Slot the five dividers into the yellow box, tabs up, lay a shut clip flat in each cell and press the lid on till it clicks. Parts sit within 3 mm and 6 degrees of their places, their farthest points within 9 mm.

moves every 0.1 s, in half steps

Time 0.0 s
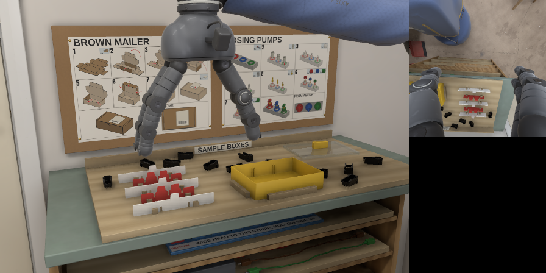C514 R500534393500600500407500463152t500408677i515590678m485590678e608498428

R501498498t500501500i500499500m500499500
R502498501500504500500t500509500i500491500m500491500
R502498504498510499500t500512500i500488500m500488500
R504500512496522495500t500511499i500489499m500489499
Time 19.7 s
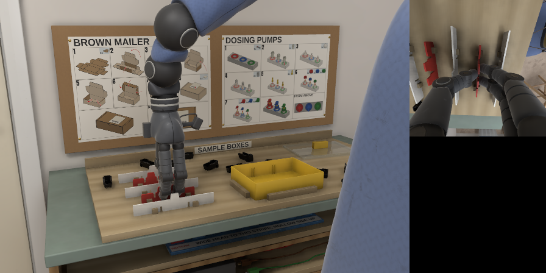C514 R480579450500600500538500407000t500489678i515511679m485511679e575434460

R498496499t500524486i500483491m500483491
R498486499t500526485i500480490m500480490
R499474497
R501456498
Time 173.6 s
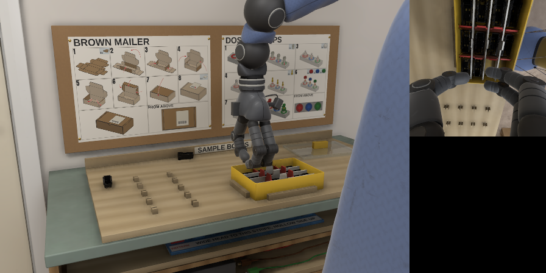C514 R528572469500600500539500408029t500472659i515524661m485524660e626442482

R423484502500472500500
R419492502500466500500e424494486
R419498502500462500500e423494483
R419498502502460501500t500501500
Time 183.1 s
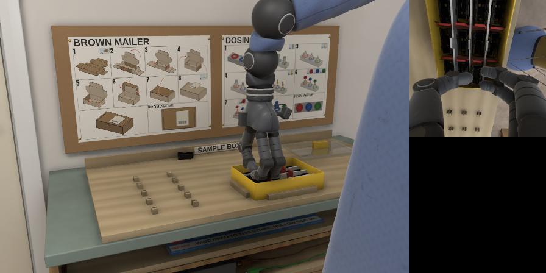C514 R532577461500600500538500407014t500479660i515515661m485515660e630454490

hold
Rt500506497i500495498m500495497
R499496497t500502499i500498499m500498499
R499492497t500499500i500501500m500501500e500492496
R499488497t500498500i500502500m500503500e499492494
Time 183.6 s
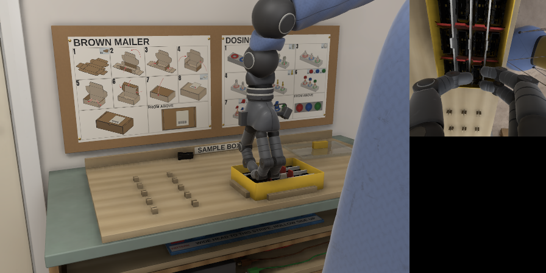C514 R532576461500600500538500407014t500479660i515515661m485515660e630453489

R499478497t500496500i500504500m500504500
R499472497t500492500i500511500m500510500
R498478499t500493499i500512499m500511500
R499490497501500498500t500496499i500509499
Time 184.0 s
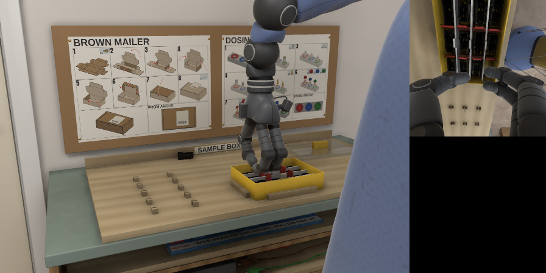C514 R532572461500600500538500407030t500472659i515524661m485524660e631451488

hold
Ri500501500
R498496499t500499500i500502500m500502500
R495486504t500492503i500510505m500510505
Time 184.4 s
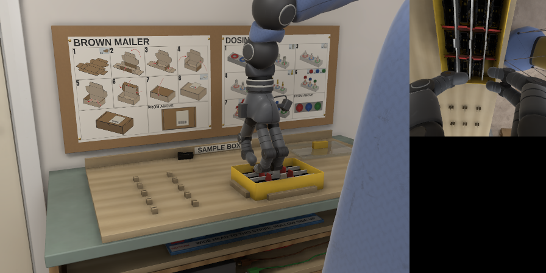C514 R532572461500600500538500407036t500470659i515528660m485528660e630451488

R487476511t500489510i500518517m500518517
R466474533500502500500t500477517i500519515m500519515
R445480555498506499500t500475513i500521509m500521509e469500500
R428488575496510500500t500473507i500522503m500522503e454508502
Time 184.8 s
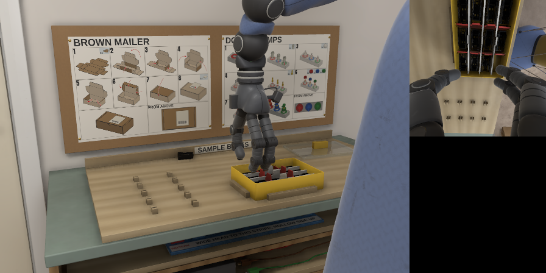C514 R525567468501600499536499407080t500447675i515550676m485550677e627449487

R421494583496510500500t500474502i500528502m500525502e443514505
R420498585496512500500t500471500i500531501m500528501e436518505
R421498583498512499500t500479500i500524500m500523500
R420498585498512499500t500488500
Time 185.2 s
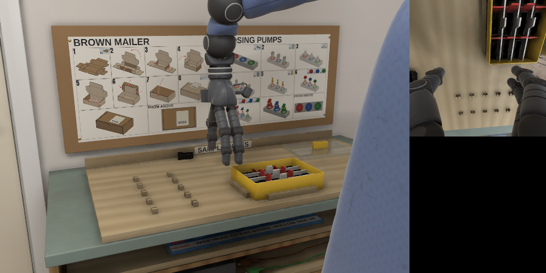C514 R509567486502600495528495404150t500413677i515587678m485584679e613452487

R420500585498510499500t500496500m500506500
R425502581500508500500t500498500m500502500e420522496
R433506571502506501500m500501500e425518492
R451510550502504501500
